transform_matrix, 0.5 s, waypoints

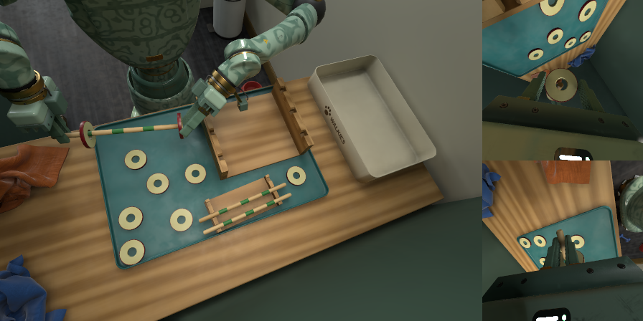R 500 -248 988, 25 -5 -97, -95 17 -25, 10. L 551 25 985, 32 -78 -54, 75 -14 64, 63. Base. Camera 843 -2 1527, -28 22 -93, 34 93 12
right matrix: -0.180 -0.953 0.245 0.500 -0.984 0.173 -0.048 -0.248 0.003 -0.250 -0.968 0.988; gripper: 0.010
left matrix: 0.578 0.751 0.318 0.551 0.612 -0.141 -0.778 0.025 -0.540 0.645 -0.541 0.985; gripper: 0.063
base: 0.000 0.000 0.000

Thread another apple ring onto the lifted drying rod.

right matrix: -0.180 -0.953 0.246 0.500 -0.984 0.173 -0.047 -0.248 0.002 -0.250 -0.968 0.988; gripper: 0.000
left matrix: 0.579 0.750 0.320 0.536 0.612 -0.140 -0.779 -0.060 -0.539 0.646 -0.540 0.985; gripper: 0.061
base: 0.000 0.000 0.001
